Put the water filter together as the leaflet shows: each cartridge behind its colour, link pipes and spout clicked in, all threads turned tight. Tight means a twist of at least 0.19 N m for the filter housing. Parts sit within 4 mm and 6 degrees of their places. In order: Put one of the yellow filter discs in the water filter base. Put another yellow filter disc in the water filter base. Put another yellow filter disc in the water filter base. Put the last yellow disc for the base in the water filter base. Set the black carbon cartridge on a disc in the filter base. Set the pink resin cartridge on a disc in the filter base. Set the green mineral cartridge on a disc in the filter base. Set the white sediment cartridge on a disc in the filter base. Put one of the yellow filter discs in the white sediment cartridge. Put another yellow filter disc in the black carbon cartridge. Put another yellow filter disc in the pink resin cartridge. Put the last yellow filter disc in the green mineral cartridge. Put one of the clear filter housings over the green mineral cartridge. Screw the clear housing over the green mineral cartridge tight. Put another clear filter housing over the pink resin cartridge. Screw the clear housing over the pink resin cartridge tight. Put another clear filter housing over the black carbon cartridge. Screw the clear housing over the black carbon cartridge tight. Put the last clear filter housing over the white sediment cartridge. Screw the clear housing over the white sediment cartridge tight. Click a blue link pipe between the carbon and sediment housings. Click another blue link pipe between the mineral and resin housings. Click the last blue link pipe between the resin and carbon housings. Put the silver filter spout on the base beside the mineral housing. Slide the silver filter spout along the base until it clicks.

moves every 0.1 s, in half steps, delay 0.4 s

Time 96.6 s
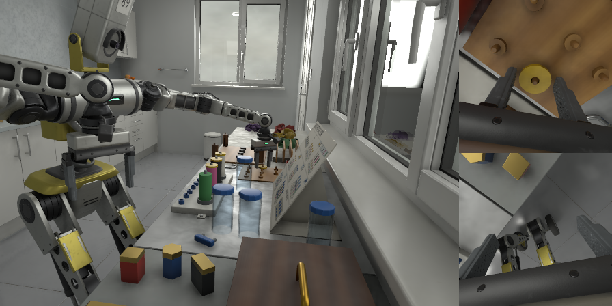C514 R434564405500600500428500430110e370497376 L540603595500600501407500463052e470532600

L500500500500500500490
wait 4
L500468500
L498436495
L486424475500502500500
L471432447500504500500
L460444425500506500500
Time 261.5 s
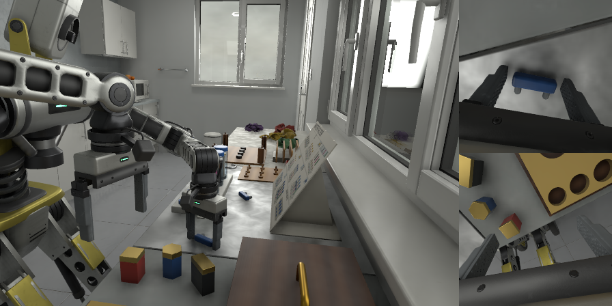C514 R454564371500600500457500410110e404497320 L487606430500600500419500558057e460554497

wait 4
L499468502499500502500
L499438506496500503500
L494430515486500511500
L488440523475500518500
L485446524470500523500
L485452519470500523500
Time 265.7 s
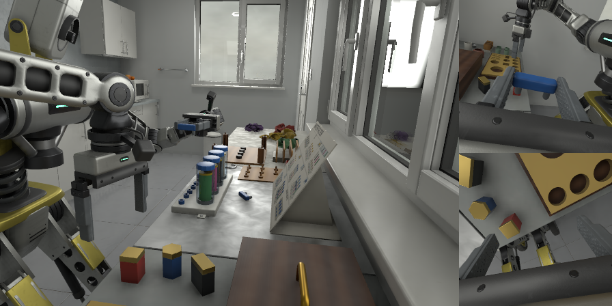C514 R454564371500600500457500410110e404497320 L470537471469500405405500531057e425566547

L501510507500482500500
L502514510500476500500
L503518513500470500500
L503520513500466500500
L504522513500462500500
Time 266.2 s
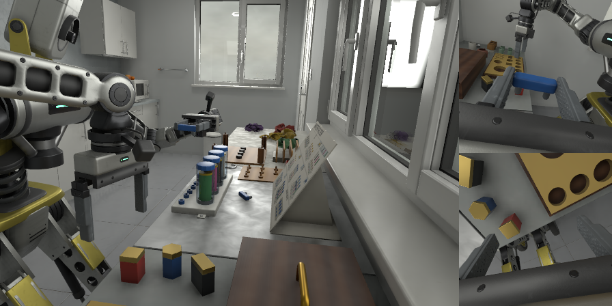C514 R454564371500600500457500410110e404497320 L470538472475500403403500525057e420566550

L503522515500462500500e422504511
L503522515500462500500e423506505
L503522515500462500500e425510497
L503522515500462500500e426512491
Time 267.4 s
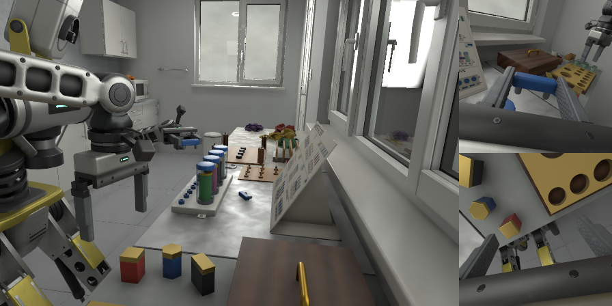C514 R454564371500600500457500410110e404497320 L472551481549500413413500451057e378570550

L498526521500462500500e452490480
L497542523500462500500e447512450
L497560523500462500500
L496574525500462500500
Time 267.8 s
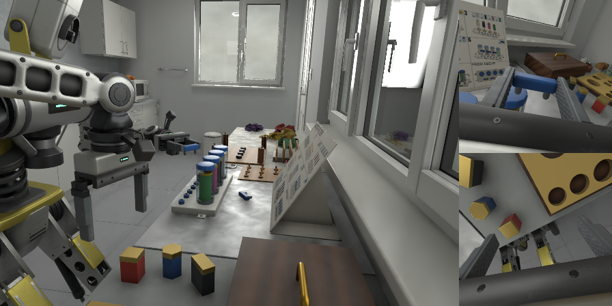C514 R454564371500600500457500410110e404497320 L472557486574500433433499426057e363567546

L493580526500464500500
L492580528502466501500
L491574527502468501500
L492560520500474500500
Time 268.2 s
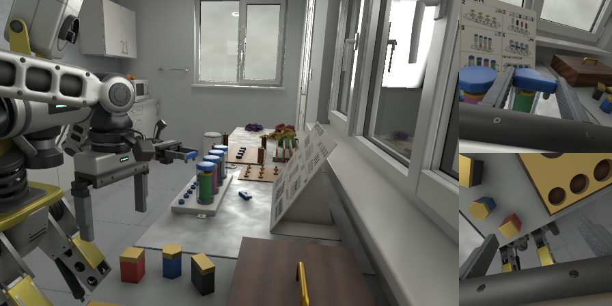C514 R454564371500600500457500410110e404497320 L471567490590500457457499410057e352570534

L493546514499484502500
L495526509499492502500
hold
hold
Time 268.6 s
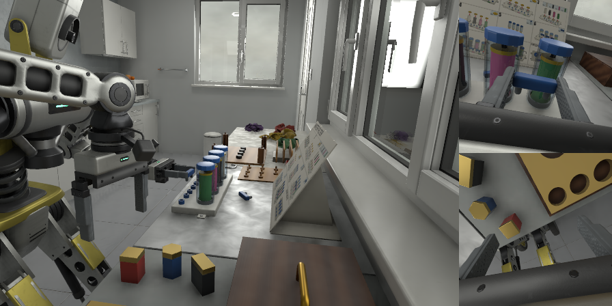C514 R454564371500600500457500410110e404497320 L470581495597500477477500403057e350569533

hold
hold
L503510499501500498500
L503520499
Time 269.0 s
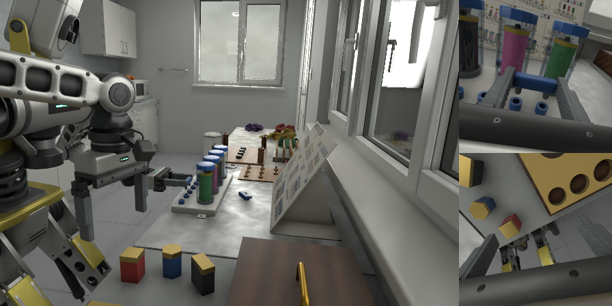C514 R454564371500600500457500410110e404497320 L469588497599501485485499401057e350570532

L503528499
L502528501
L500522500
L500520500
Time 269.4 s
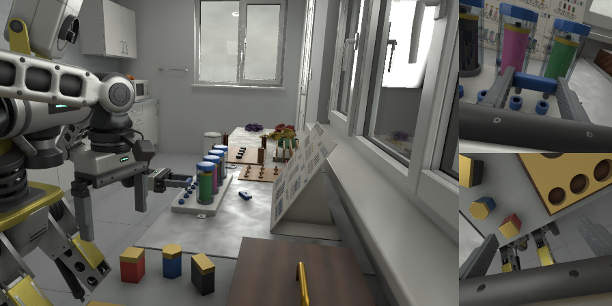C514 R454564371500600500457500410110e404497320 L469589497599500485485500401057e350570532

hold
hold
hold
L502512501
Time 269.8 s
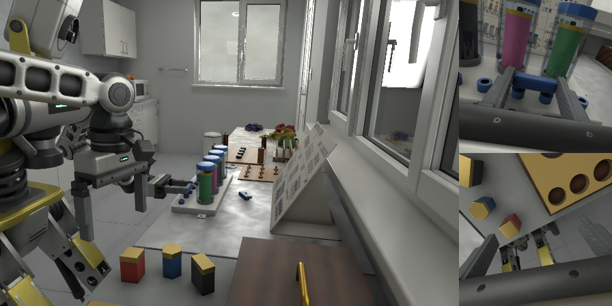C514 R454564371500600500457500410110e404497320 L469594497599500485485500401057e354570535

L500520500
L500528500
L502532501
L502532501
L502530501
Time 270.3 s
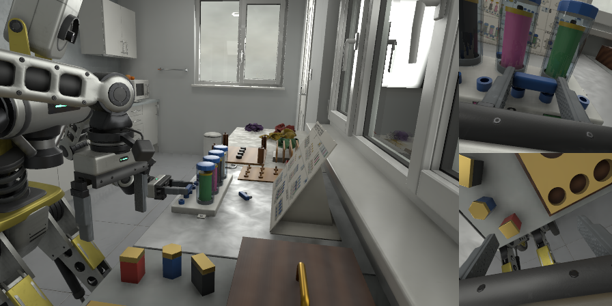C514 R454564371500600500457500410110e404497320 L469594497599498485485500401057e355571536

L502522501
L502512501
L502506501
L502498501
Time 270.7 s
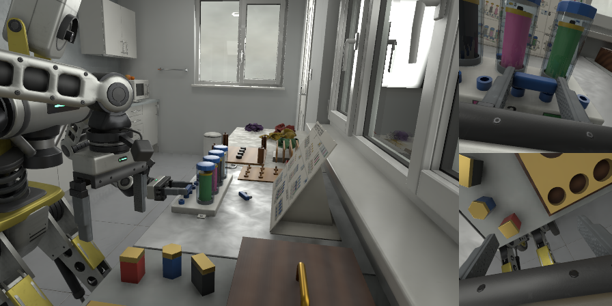C514 R454564371500600500457500410110e404497320 L469595497599496485485500401057e356571537

hold
hold
L502500501
L502502501499500502511
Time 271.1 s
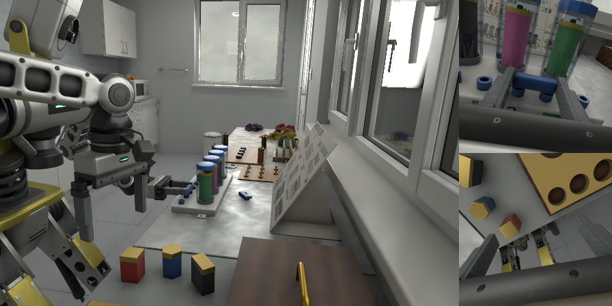C514 R454564371500600500457500410110e404497320 L469595497599499485485500401057e354571536

hold
L500498500
L498474499
L498450499502500501500
L500448500e473496475
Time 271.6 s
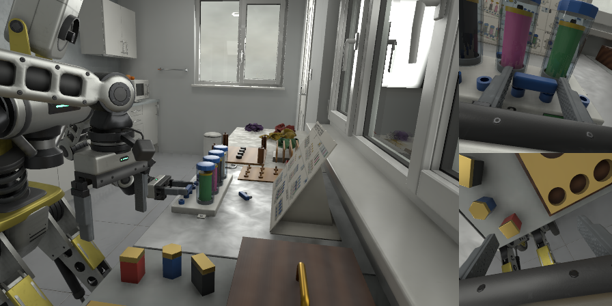C514 R454564371500600500457500410110e404497320 L469595497599498485485500401068e354571536

L500460500
L500478500
hold
hold
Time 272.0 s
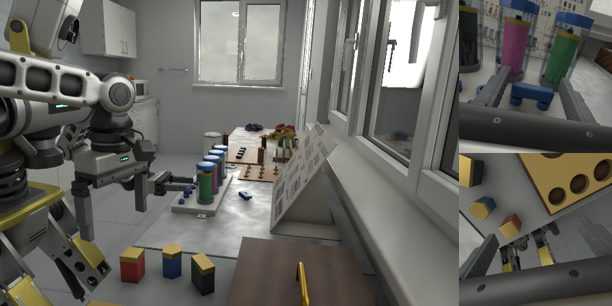C514 R454564371500600500457500410110e404497320 L469588497599499485485500401068e350570531

hold
hold
B500500501
B500500510
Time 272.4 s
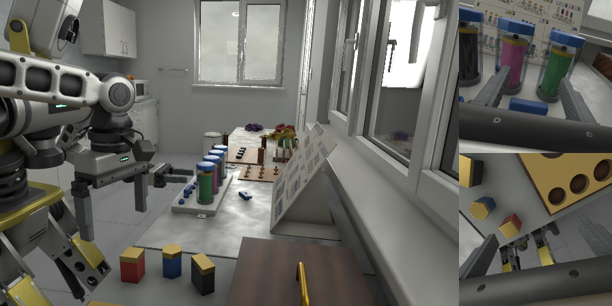C514 R454564371500600500457500410110e404497320 L469584497599500485485501401068e348570529

B500500527
L499500502 B500500545
R501500503 B500500557
L499500502 B500500561
B500500558
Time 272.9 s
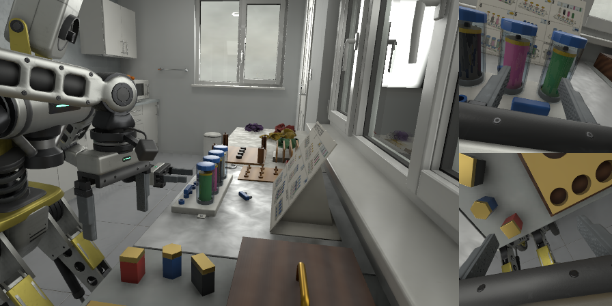C514 R456564372500600500459500409110e405497321 L468584499599500487487501401068e347570529

B500500547
B500500530
hold
R499500497 L501500498
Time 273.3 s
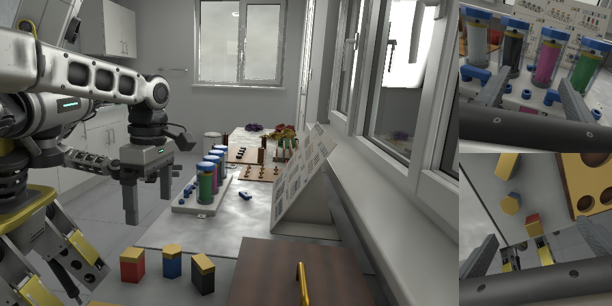C514 R468564389500600500477500403110e429497329 L456584516600500506506501400068e331570522

hold
hold
hold
L519484515500504500507
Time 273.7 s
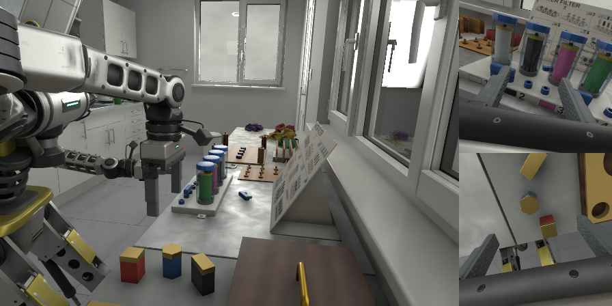C514 R470564394500600500482500402110e435497333 L452584520599500511511501401068e326570520

L537466528498506499500
L554454535498512499500
L564450533500518500500
L574452531501524503500
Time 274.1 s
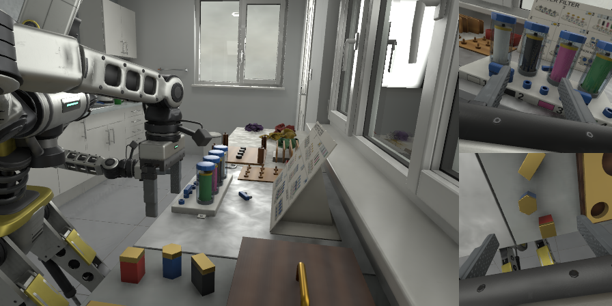C514 R470564394500600500482500402110e434497332 L453583521599500510510500401075e328571519

L583446523501528503500
L584446512501530507500
L582454502502530514500
L575470494504530522500
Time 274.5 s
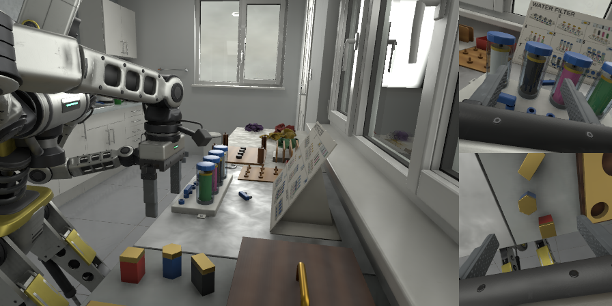C514 R470564394500600500482500402110e434497332 L465573527600499500500500400075e339584505

L566486489507528526500
L557498485510524528500e588472568
L552502482512522529500
L550504481513518531500
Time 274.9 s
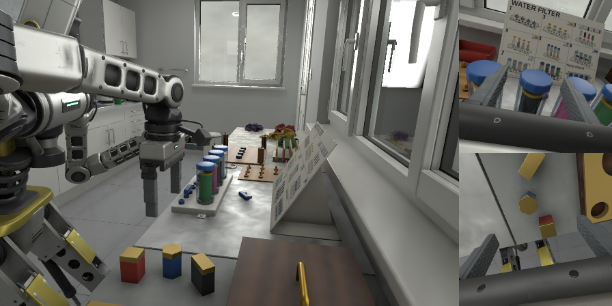C514 R470564394500600500482500402110e434497332 L484563529596509475475500403075e368588529

L546508481513516531500
L542514479515514532500
L541520478517514532500
L540524480519510532500
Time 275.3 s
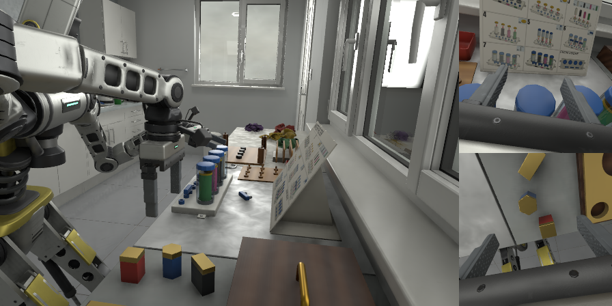C514 R470564394500600500482500402110e434497332 L495562527588529463461500408075e382584540

L537526481519506532500
L532526481519502532500
L531528480519500532500
L529528479519500532500
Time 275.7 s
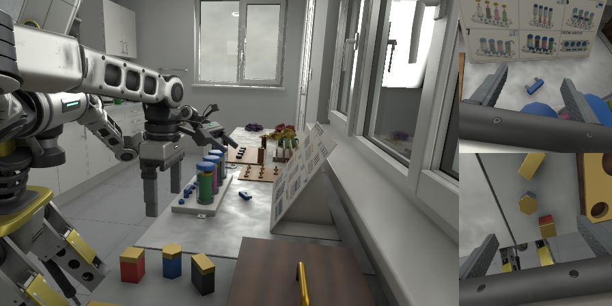C514 R470564394500600500482500402110e434497332 L504566522574553459452500412075e399574548

L524528479519500532500
L522526480519500532500
L520526479519500532500
L517526480519500532500
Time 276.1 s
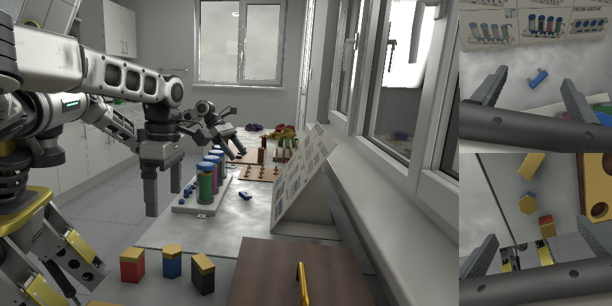C514 R470564394500600500482500402110e434497332 L512573518556577468450500413075e419564546

L512526481521500533500
L506524483521500533500
L503524481519500532500
L495524484519500532500
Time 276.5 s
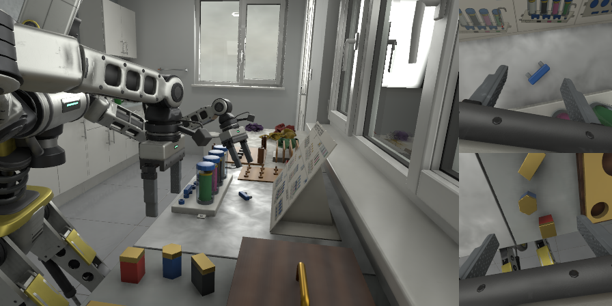C514 R470564394500600500482500402110e434497332 L516578514537590478450500413075e429559540

L483524489519500532500
L483516494516524522500
L490506497507564508500
L497502501502590501500
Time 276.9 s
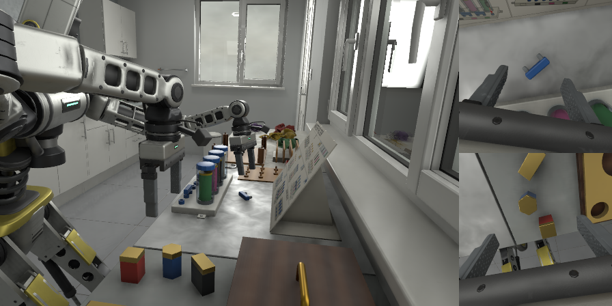C514 R470564394500600500482500402110e434497332 L517584510510599494450500413075e443548527

L502500501500598500500
L500500500500600500500
L500500500500600500500
L500500500500600500500
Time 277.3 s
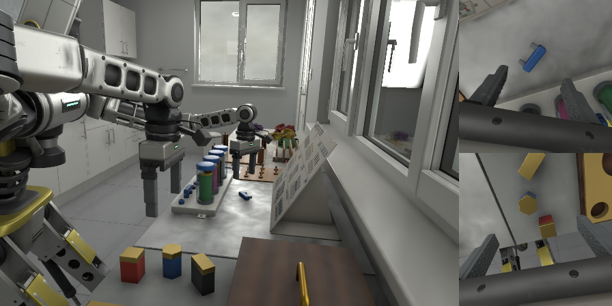C514 R470564394500600500482500402110e434497332 L515586509500600500427500432075e446545524

L500500500500598500500
L500500500498598499500
L500500500498598499500
L500500500500600500500
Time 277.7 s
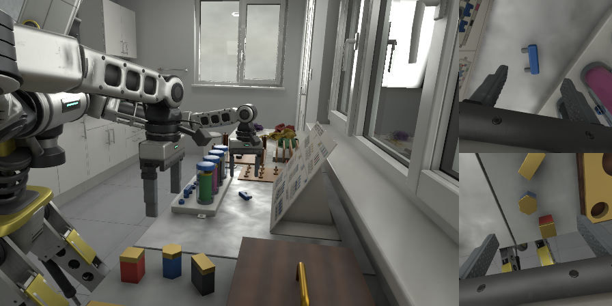C514 R470564394500600500482500402110e434497332 L515586509500600500400500508075e446543525

L501500498500600500500
L500516500501574498500
L500540500501534498500
L500554500
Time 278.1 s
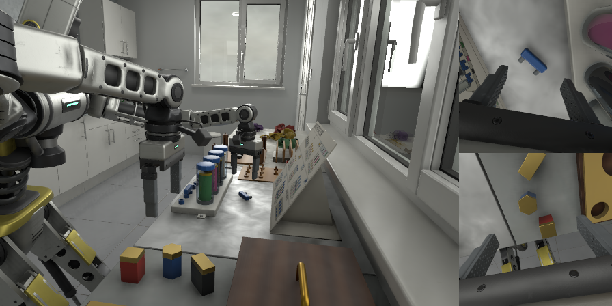C514 R470564394500600500482500402110e434497332 L515586509500600500425500566075e446542526

L500550500
L500534500
hold
hold
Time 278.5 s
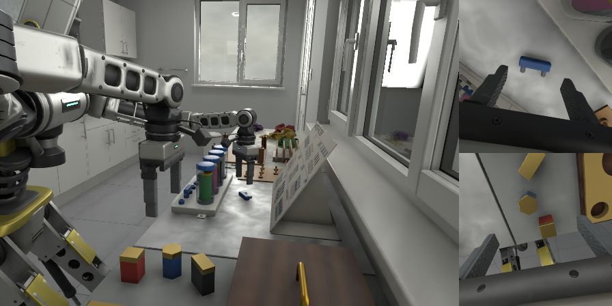C514 R470564394500600500482500402110e434497332 L515593509500600500459500591075e445544527

hold
L500502500
L500518500499500502500
L500536500
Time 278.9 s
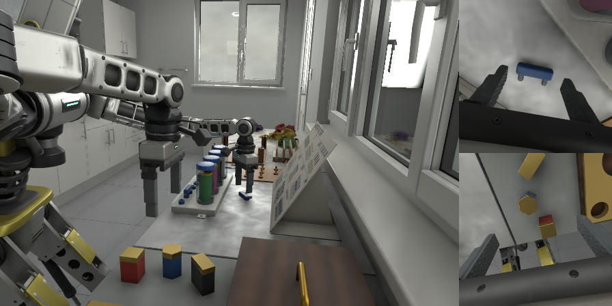C514 R470564394500600500482500402110e434497332 L515597509500600500459500591075e445546526

L500538500
L500530500
L500518500
L501510498
hold
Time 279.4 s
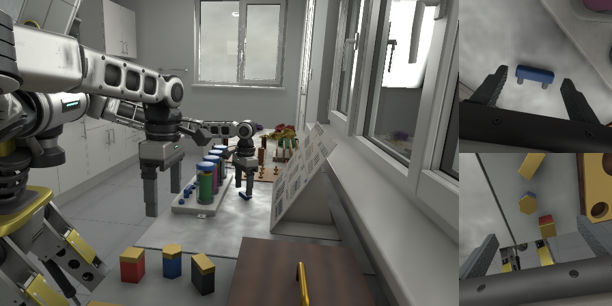C514 R470564394500600500482500402110e434497332 L515602509499600500459500591075e445547524

hold
L500500500500500500460
L500500500500500500460
L500500500500500500460
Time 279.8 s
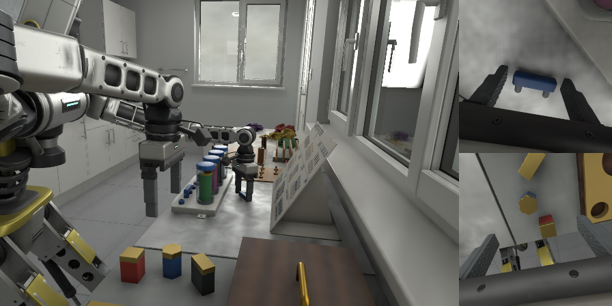C514 R470564394500600500482500402110e434497332 L515606509499600500459500591075e445548523

L500500500500500500490
L500500500500500500490
L500500500500500500490
hold
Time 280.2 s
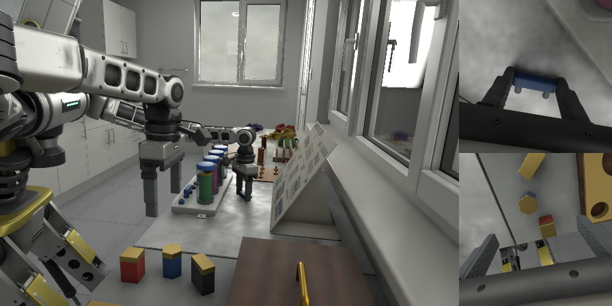C514 R470564394500600500482500402110e434497332 L515606509499600500459500591057e445548523

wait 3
L500478500
L500456500
L499440502
L499434502
L500432500
L500438500500492500500
L500462500500456500500
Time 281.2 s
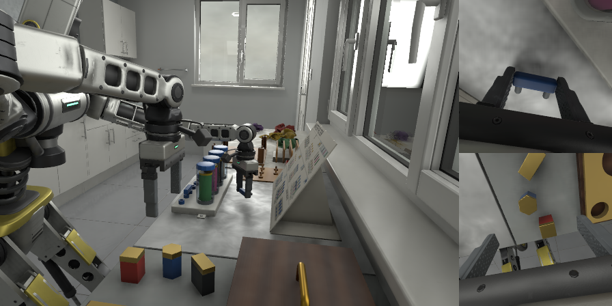C514 R470564394500600500482500402110e434497332 L515600509500600500459500591057e445546525

L500488500499418502500e503494499
L500500500499400502500
L500500500500396500500
L499500497502396501500
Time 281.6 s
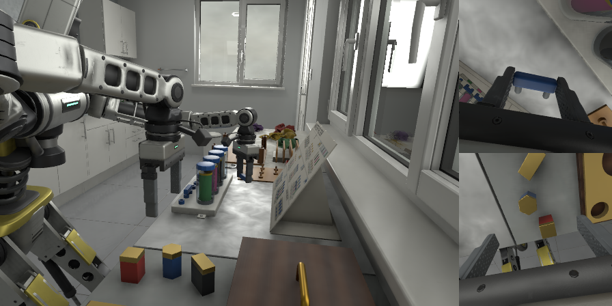C514 R470564394500600500482500402110e434497332 L515587509500600500457500590057e446542527

L500502500502396501500
L500502500502396501500
L500500500500394500500
L500498500500394500500
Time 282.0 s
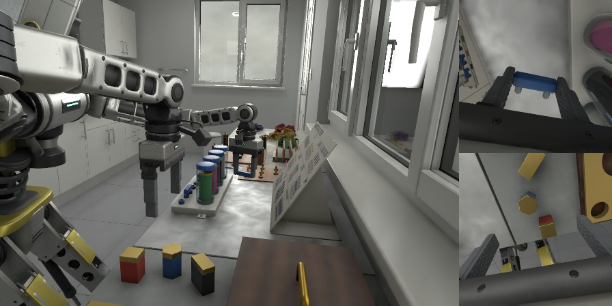C514 R470564394500600500482500402110e434497332 L515586509500600499410500544057e446542526

L498494504498402499500
L486468522492434494500
L474436541484468487500
L467420546479486480500e454504584
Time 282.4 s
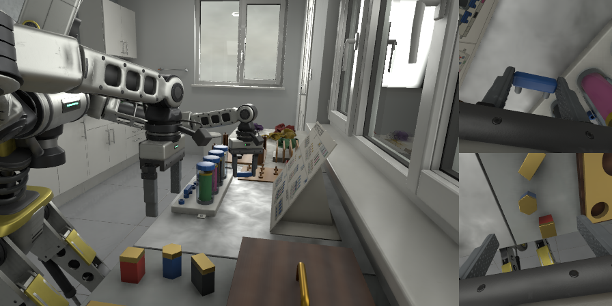C514 R470564394500600500482500402110e434497332 L515586509500600500409500459057e446545524

L468420540479488476500e448490592
L470432532477486475500e442492585
L472446524475486474500e441508566
L475468518476488472500
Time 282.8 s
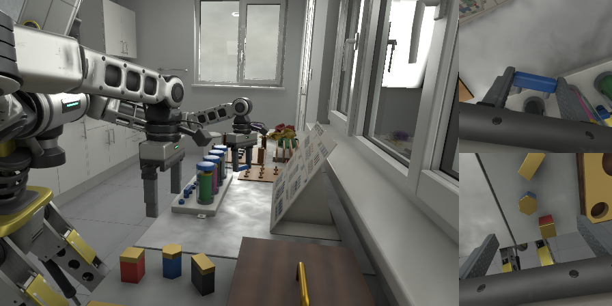C514 R470564394500600500482500402110e434497332 L511577515508599493433500426057e440547535

L477484518479488471500
L478492516479486471500
L477494513481486472500
L478494509482486470500
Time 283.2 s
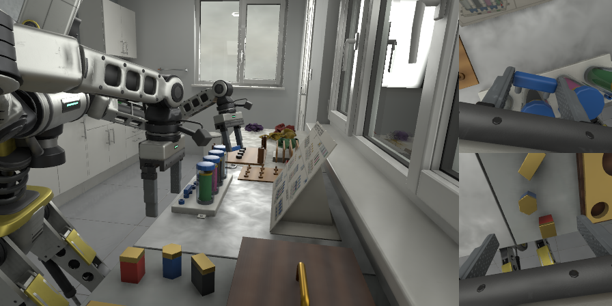C514 R470564394500600500482500402110e434497332 L506564520526595481440500420057e430547547

L478494507483486468500
L478496507483486468500
L477496506484486469500
L475496505485486468500
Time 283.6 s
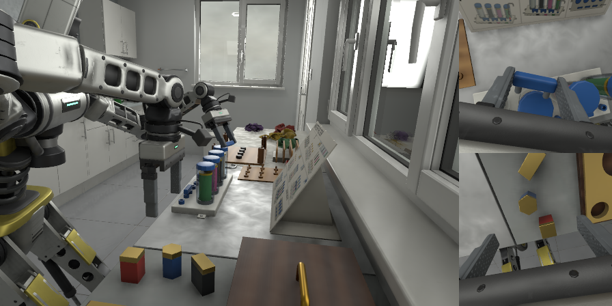C514 R470564394500600500482500402110e434497332 L501562524548583471449500414057e415554556

L474496502485486468500
L473496500487486469500
L472496497488486467500
L471496496488486467500
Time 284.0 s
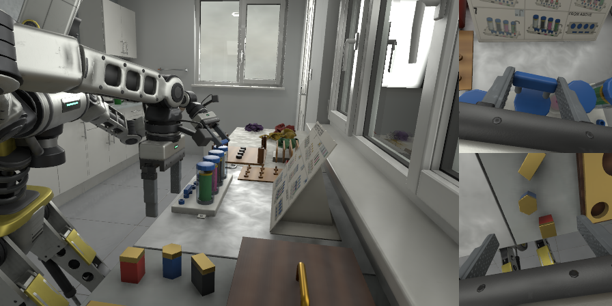C514 R470564394500600500482500402110e434497332 L495560525571563468459500409057e393562560

L466496496488486467500
L462498491491486466500
L457500487492486464500
L450506479492486467500
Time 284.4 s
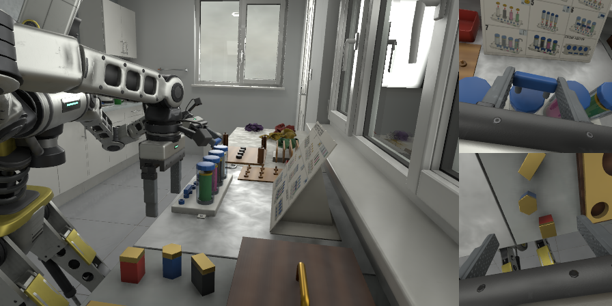C514 R470564394500600500482500402110e434497332 L490559525585543471468500405057e381568557

L446520474493486469500
L456554480496490478500
L475586487497496487500
L490600493
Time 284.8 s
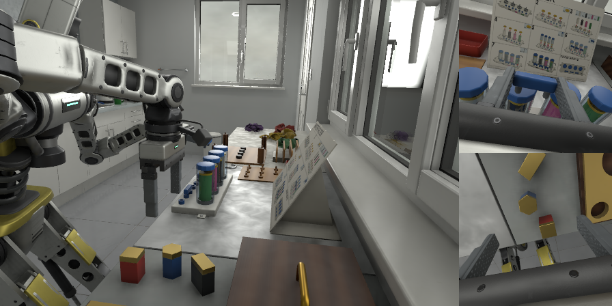C514 R470564394500600500482500402110e434497332 L482559523596518478478500403057e364579544

L495594497
L498576499500498500500
L498556499
L500530500
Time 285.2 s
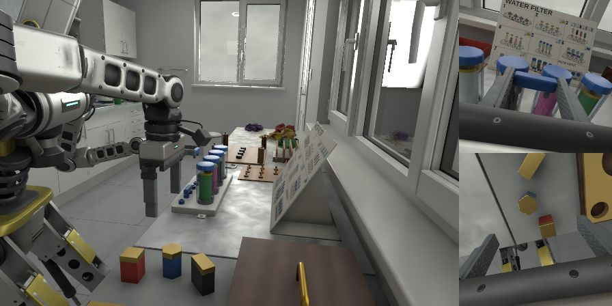C514 R470564394500600500482500402110e434497332 L473572518599501485485499401057e346579533

L500510500
hold
hold
L502510501501500498500
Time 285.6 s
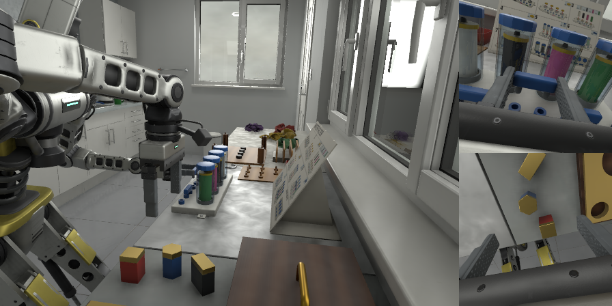C514 R470564394500600500482500402110e434497332 L472587518599500486486500401057e347577536

L503522499501502498500
L500528500
L500528500
L500522500
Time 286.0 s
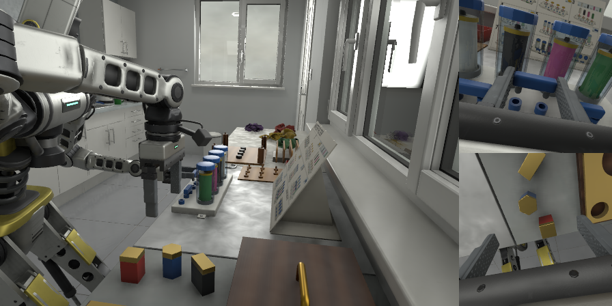C514 R470564394500600500482500402110e434497332 L472587518599501485485500401057e347578536

L500518500
hold
hold
L501514498
